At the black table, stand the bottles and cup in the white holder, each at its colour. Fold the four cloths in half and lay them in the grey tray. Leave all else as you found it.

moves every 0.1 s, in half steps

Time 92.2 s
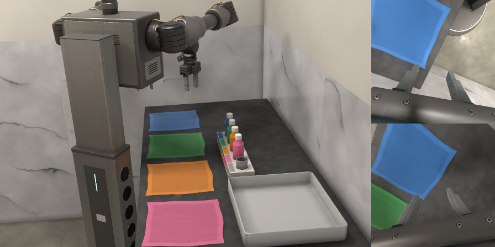C522 R494667785500600500562500578057e536572749 L436667791500600500405500470059e389573821

R496522499500476500500 L516522488500458500500
R496522501500476500503 L519522487500458500500
R498522501500478500500 L519522487500458500500
R498522499500478500500 L519522487500460500500e521514492
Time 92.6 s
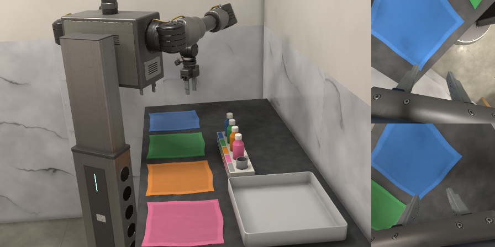C522 R494671785500600500549500587060e534574750 L439672789500600500418500443059e393578820

R496524499500478500500 L517522486500460500500e530500490
R496522499500478500500 L516522488500460500500e528498490
R496522499500476500500 L519522487500460500500e524508490
R496522499500476500500 L516524488500458500500e519524491
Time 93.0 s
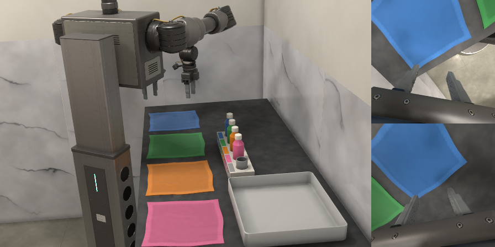C522 R493676785500600499534500594060e533577751 L443676786500600500436500423059e399579818

R496522501502478501500 L516524488500458500500e517524492
R498522499502478501500 L514524489500458500500
R499524498500478500500 L512526489500460500500
R498522501500476500500 L513524491500460500500
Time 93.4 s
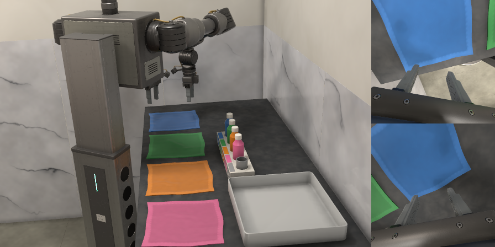C522 R493681785500600500519500598060e532579752 L446681784500600500461500408059e402585816

R496532499500476500500 L511532491500460500500
R496540501500478500500 L511540493500458500500
R498550499500478500500 L508546494501460498500
R500554500500478500500e486530506 L506550495501460498500
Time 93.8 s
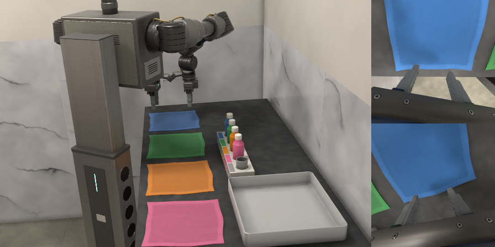C522 R492687785500600500505500600060e530584753 L447687783500600500485500401059e404592814

R500544500500482500500 L503542497500468500500
R500532500500486500500 L502534499500474500500
R498516499 L500518500
hold
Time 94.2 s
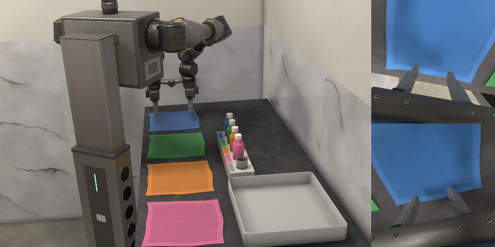C522 R492695785500600499493501600060e528588754 L448695782500600500507500400059e404599813

R500500500
L500500500500500500500
hold
R500504500 L500504500
R500510500 L500510500
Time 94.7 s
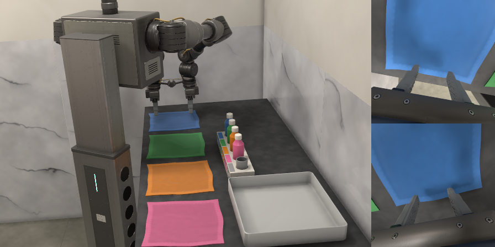C522 R492696785500600500493500600060e528588754 L448696782500600500507500400059e404599813

R500520500 L501520498
R500530500 L501528498
R500536500 L501536498
R500538500 L500538500
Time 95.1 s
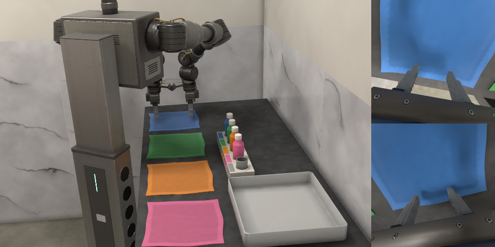C522 R492701785500600500493500600060e527593754 L448701782500600500507500400059e404603812

R499534502502498501500e497534495 L501534498e504516493
R498528499e500534492 L498526499e506512493
R500516500e502522494 L500516500
Re501512496
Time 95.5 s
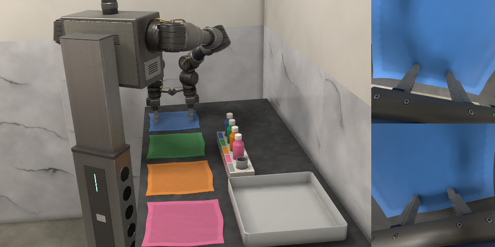C522 R492707785500600500492500600060e527598753 L448706782500600500507500400059e404606811

hold
R500500500
hold
hold
R501502498 L501502498
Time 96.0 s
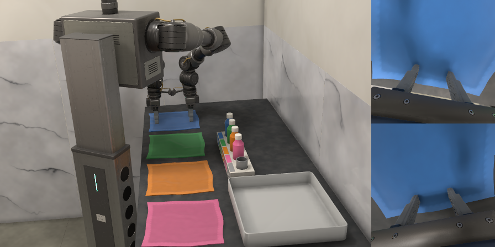C522 R492707785500600500492500600060e527599752 L448707782500600500507500400059e404606810

R500504500
R500506500 L500504500
R500506500 L500506500
R500506500 L500508500
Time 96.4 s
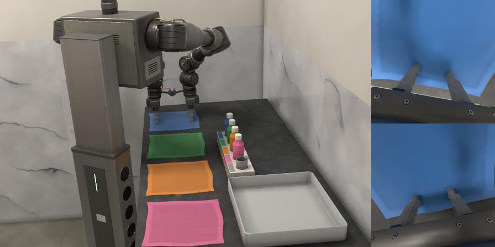C522 R492707785500600500492500600060e527599752 L448707782500600500507500400059e404606810

hold
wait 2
L500504500
R500506500500500500493 L500504500500500500494
L500506500
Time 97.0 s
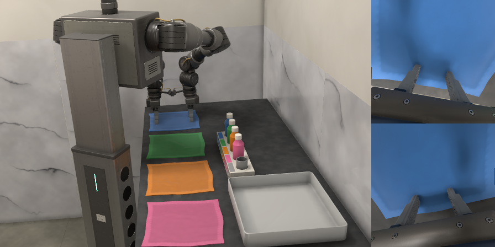C522 R492707785500600500492500600058e527600752 L448707782500600500507500400054e404607810

L500506500500500500490
R500504500
L499504502500500500509
R500506500
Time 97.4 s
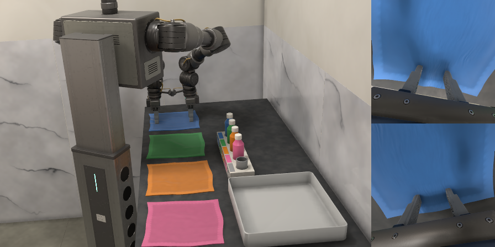C522 R492707785500600500492500600053e527599752 L448707782500600500507500400046e404607810

hold
hold
R500506500500500500495 L500506500500500500494
hold
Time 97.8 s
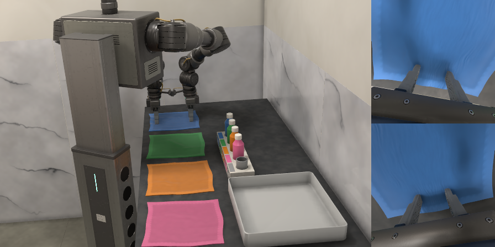C522 R492707785500600500492500600049e527600752 L448707782500600500507500400053e404607810

hold
hold
R500504500500500500494 L499504502499500502494
hold
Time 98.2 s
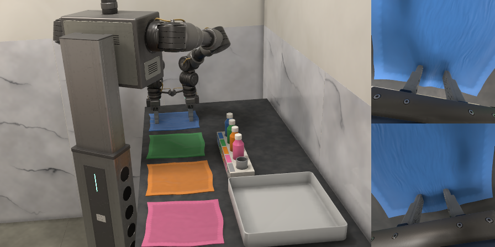C522 R492707785500600500492500600044e527600752 L448707782500600500507500400043e404607810

R499506502500500500494 L499506502500500500495
hold
R500506500500500500495 L498506501500500500494
hold
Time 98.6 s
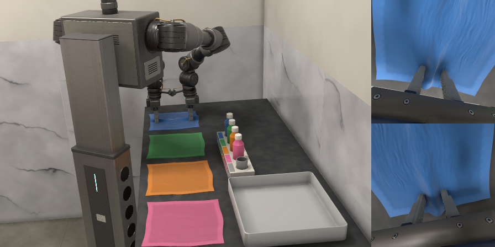C522 R492707785500600500492500600034e526600752 L448707782500600500507500400034e404607810

R500506500500500500494 L499504502502500501494
hold
R499504502500500500494 L499506502500500500495
hold
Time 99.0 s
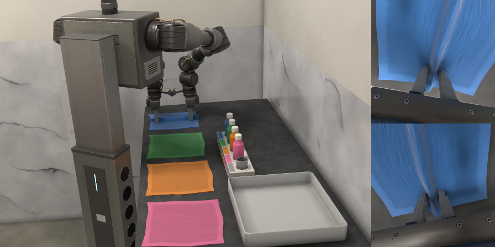C522 R492707785500600500492500600024e526600752 L448707782500600500507500400024e404607810

R499506502500500500494 L499506502499498502494
hold
R500506500500500500495 L498506501500500500494
hold
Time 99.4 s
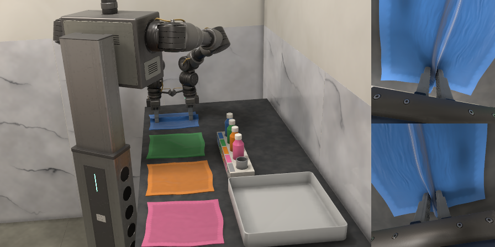C522 R492707785500600500492500600014e526600752 L448707782500600500507500400014e404607810

R500506500500500500495 L499506502500500500496
hold
R500506500499500502497 L499506502500500500496
hold
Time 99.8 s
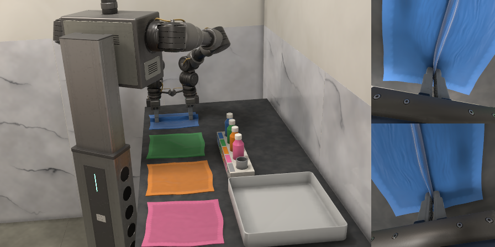C522 R492707785500600500492500600005e527600752 L448707782500600500507500400005e404607810

hold
hold
hold
L498504501
hold
L499506502
R500504500
hold
R500506500
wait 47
R500498500 L499496502
R500486500 L499484502
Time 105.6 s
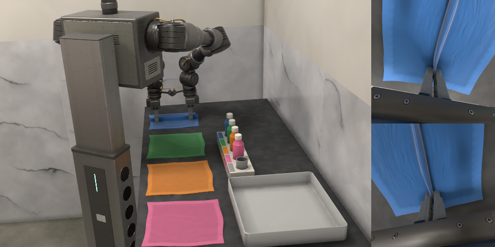C522 R492707785500600500492500600005e527599752 L448707782500600500507500400005e404607810

R500470500 L499468502
R500454500 L500454500
R500442500501502498500 L498444499
R500438500 L498440499
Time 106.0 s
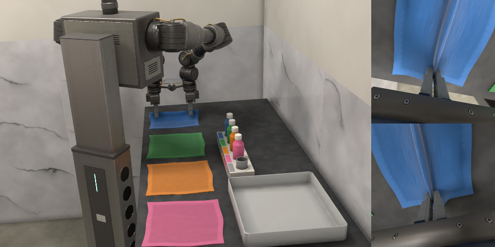C522 R492699785500600500493500600005e529594752 L448699782500600500507500400005e404601812

R500436500 L500438500499500502500
R500438500 L500438500
R500438500 L500436500e508442507
R500438500 L500436500e513422506
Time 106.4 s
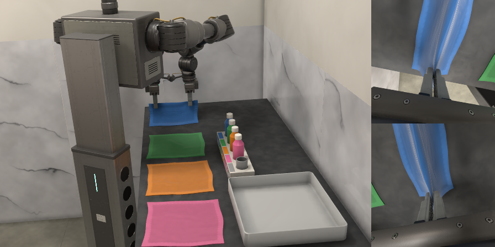C522 R492687785500600500493500600005e532585752 L448687782500600500507500400005e404592814

R496440493e507454496 L495440494e512426503
R491442487500502500500e505454497 L490444491499502502500e503444503
R485454475500510500500 L486454490499510502500e497464503
R481470465500518500500 L481470492500518500500
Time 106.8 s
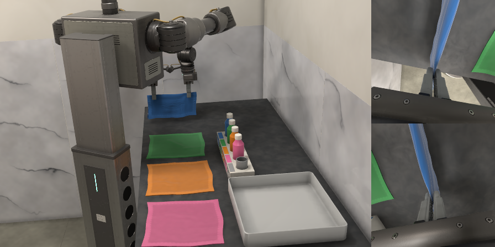C522 R490675783500600501496499600005e533577751 L447675781499600500505500400005e405580815

R478480456500522500500 L476480489500522500500
R474482455500522500500 L475482486500522500500
R469484449498522499500 L474482484500522500500
R467484449498522499500 L474484484500522500500
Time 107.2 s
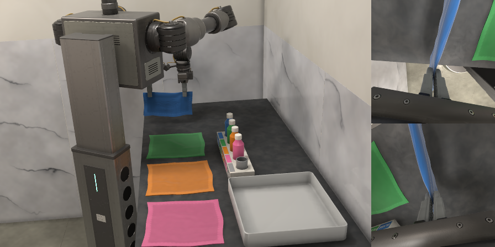C522 R485672774501600501511499599005e534576750 L442671778500600500490500401005e403577816

R467484449500522500500 L474484484499522502500
R469484451499522502500e488492505 L474484484499522502500
R467484450499524502500e482476511 L476484482500524500500e501468498
R467486450500524500500e473468515 L477484481500524500500e505462497
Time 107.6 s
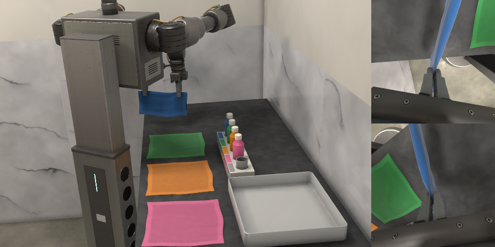C522 R479668764500600501526499597005e532573752 L437668775499600500474500403005e402573816

R468486453500522500500e472472517 L478486483500522500500e506462493
R471488458498518499500 L479488485499518502500e500478500
R476488468498514501500 L486490490500514500500
R484494476499510502500 L490492491498510499500
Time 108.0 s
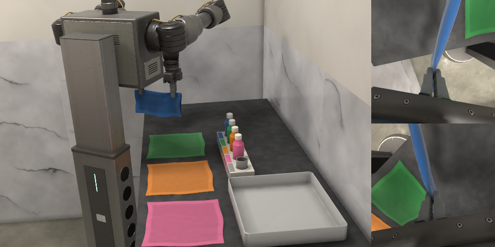C522 R473666755500600500538499592005e527569755 L433666772499600500462500408005e403568815

R493496488500506500500
L498498499499502502500
L500500500
hold
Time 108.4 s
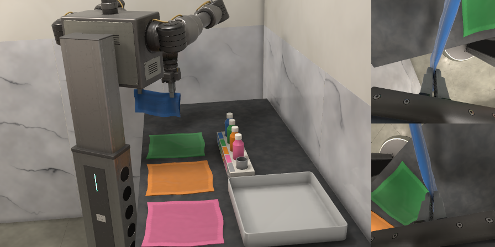C522 R472665754500600500541499591005e526569755 L432665772499600500460499408005e402567816

hold
hold
hold
hold
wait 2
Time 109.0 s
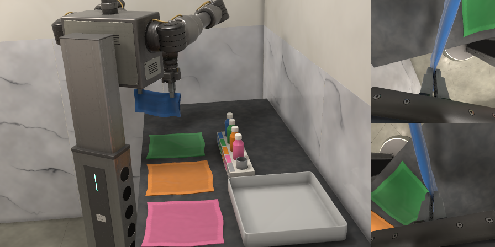C522 R472665754500600500541499591005e526569755 L432665772499600500460499408005e402567815

hold
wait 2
L500500500501500498500
hold
hold
